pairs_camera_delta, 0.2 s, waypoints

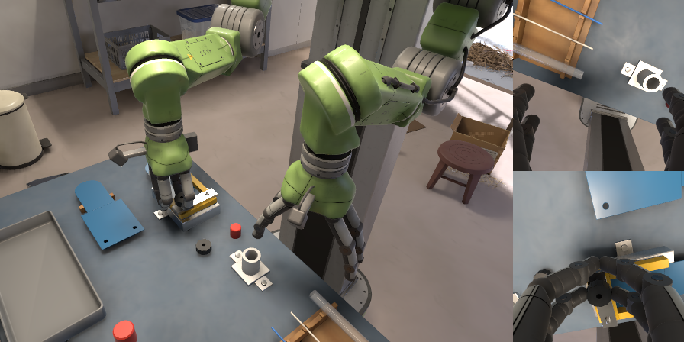R -157 54 704, -5 78 62, -46 -57 68, 0, tips 19 -5 146, 18 8 147, -18 20 146, -18 -19 147. L 76 108 567, -5 78 62, -88 -34 35, 126, tips 18 74 147, 18 -74 147, -18 -74 147, -18 74 147. Base. Camera 1377, 5 -78 -62

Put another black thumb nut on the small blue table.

R: position x=+7 y=+4 z=-4 rotation rx=+1.7 ry=-23.8 rz=-19.1 thumb thumb_x=+0 thumb_y=+2 thumb_z=-1 index index_x=+0 index_y=-4 index_z=-2 middle middle_x=+0 middle_y=-5 middle_z=-1 ring ring_x=+0 ring_y=+6 ring_z=-2 | L: position x=+0 y=+0 z=+0 rotation rx=+0.0 ry=+0.3 rz=+0.1 | base forward=+0 left=+0 turn_left=+0.0
